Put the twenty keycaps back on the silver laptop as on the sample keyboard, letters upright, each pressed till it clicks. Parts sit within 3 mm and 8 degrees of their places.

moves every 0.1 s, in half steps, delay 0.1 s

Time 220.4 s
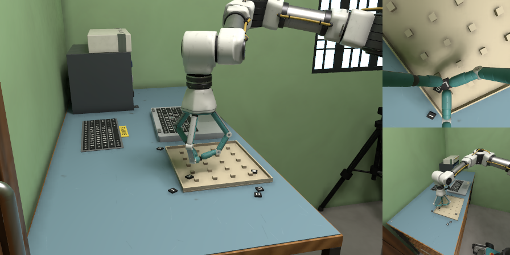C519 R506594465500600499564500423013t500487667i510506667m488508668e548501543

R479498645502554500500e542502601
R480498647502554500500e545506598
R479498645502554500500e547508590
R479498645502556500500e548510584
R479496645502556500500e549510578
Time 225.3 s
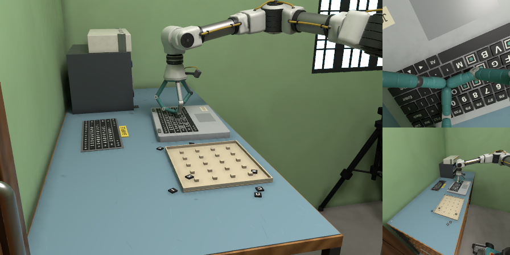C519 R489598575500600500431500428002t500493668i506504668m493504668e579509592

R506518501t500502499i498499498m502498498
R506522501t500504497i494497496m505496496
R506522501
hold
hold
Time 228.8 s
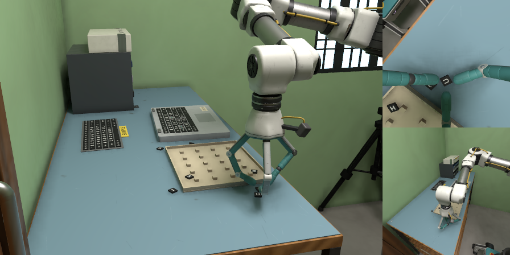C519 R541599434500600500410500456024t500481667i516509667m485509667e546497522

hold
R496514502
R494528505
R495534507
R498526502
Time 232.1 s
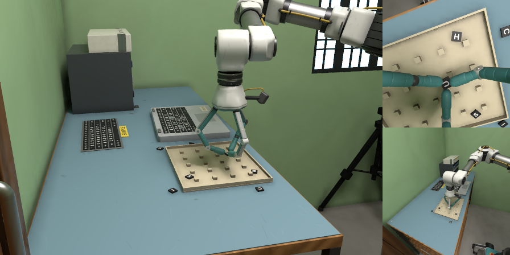C519 R525594472500600500444500417013t500487667i511506667m488507667e554498556

R448498633502444500500
R448498633502444500500
R446498632502444502500
R446498632500444502500e546520566
R446496632500444502500e543516556
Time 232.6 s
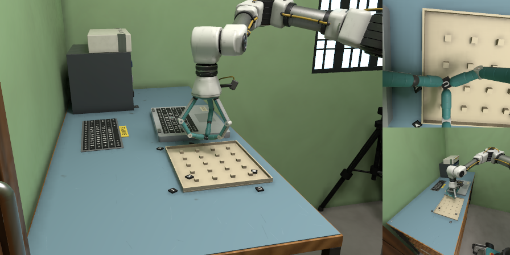C519 R512594501501600500482500402013t500487667i511506667m488507667e564502575

R446496634500446502500e538514547
R448498633502446500500e534514539
R448498633502444500500
R448498631502444502500
R446498632502444502500
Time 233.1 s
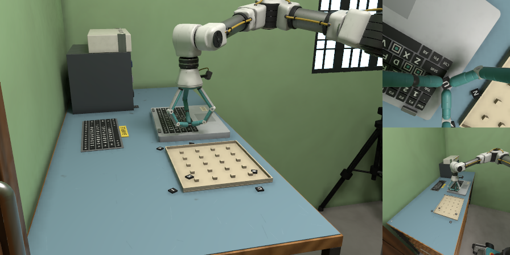C519 R500594530501600499522499403013t500487667i511506667m488507667e573505585

R446498634502444502500e511514513
R448498629500446502500e505510506
R458506606500456502500
R469512579500466502500
R484514544502480502500i496497497
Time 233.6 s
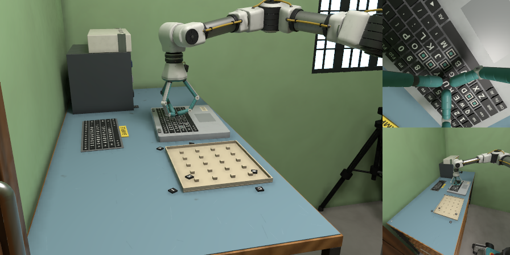C519 R488594558501600499558499419013t500487667i511506667m488507667e575508588

hold
hold
R504496498
Rt500502499i498498498m502499499
hold
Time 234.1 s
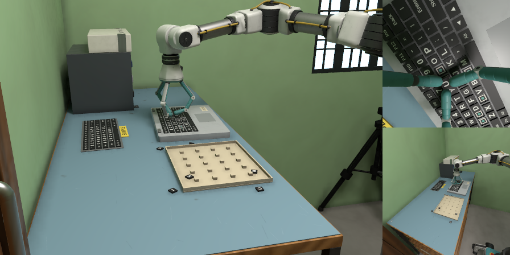C519 R486596564500600500565500424013t500487667i511506666m488507667e575509588

hold
R504496498
hold
R504496498
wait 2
R502504496
R501510494500502500500
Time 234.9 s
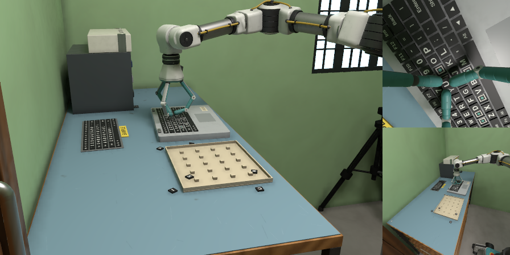C519 R486596564500600500565500424013t500487667i511506666m488507667e575509588

R501514494
R502510496i498499499
R502504498500500500500t500501500i499500500m501500500
Rt500499500i501500500m499500500
Rt500498500i501501500m498501500
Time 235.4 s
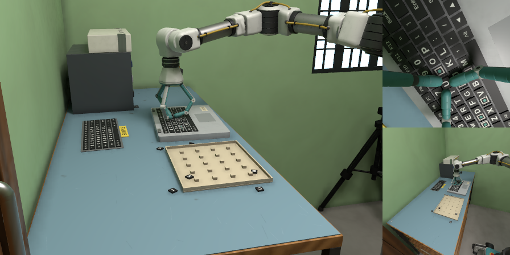C519 R486599563500600500565500424013t500487667i511506666m488507667e574510588

Rt500497500i502501500
Rm498501500
R504496500
R504490502
R504484502t500499500
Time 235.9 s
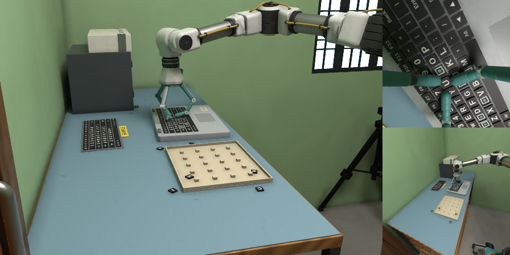C519 R486599563500600500565500424019t500484667i513507666m486508667e574510588

R502484502
Ri501501501
Rt500500501
Ri501501501
hold
Rt500503500i498499500m503499500
R504498498t500505500i496498500m504498500
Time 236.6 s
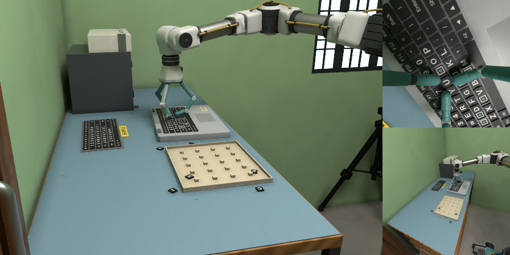C519 R486597564500600500565500424020t500484668i514508667m485508667e575510588

R504500500t500505500i496498500m504498500
Rt500505500i496498500m504497500
R504502500t500505500i496498500m504497500
R502506498t500505500i496498500m504498500
R502510498t500505500i496498500m504498500
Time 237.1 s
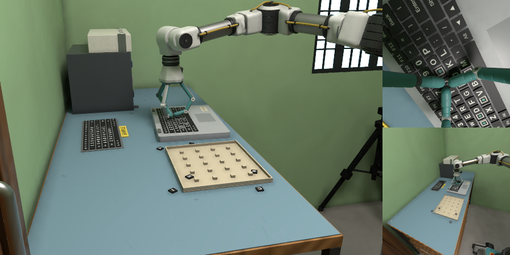C519 R486598564500600500565500424005t500492668i508505667m492504667e575510588

R502512500500502500500t500504500i496498500m504498500
R504516500500504500500t500501500i500499500m501499500
R506522501500504500500t500503499i497497498m504498498
R506524501500504500500t500504498i495497497m505497497
R506524501
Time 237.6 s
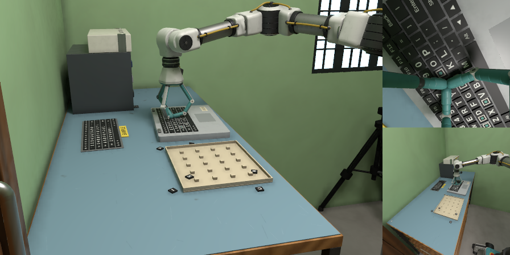C519 R486599564500600500563500423000t500495667i506504667m494503667e574511588

hold
R506522499500502498500
hold
hold
R508498499e500494500
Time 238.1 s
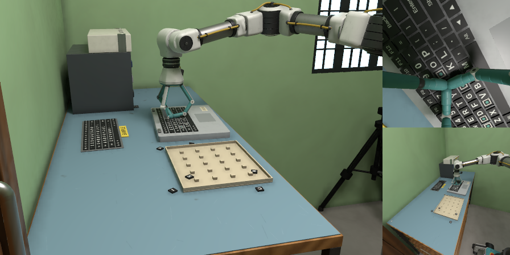C519 R486600564499600499562500422000t500496665i506504666m495503666e574511588

R508478495502504498500
R505464471502518498500t500499500i499499499m501499499
R501458442502538500500t500492500i506503500m495503500
R497468404500560500500t500487501i510505501m490506501
R493484378500578500500t500489501i509505501e458482454
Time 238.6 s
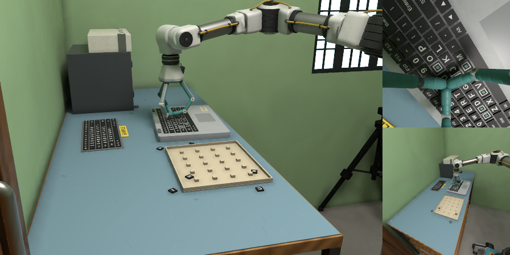C519 R486596561500600500555500416002t500493666i507504666m493504666e574509587

R491494362500588500500m495503500e453480444
R491496358500592500500
R491496358500594500500
R491498360500594500500
R489498360500594500500e448490420
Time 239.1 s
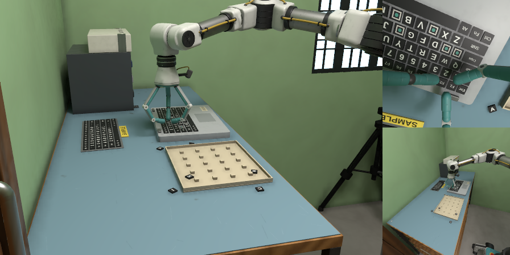C519 R484594533500600500495500400024t500482667i516509667m484509667e564505576

R491500364500590500500e452490418
R493516386500576500500e457498424
R496530416498556500500
R500530454498532500500
R502516480
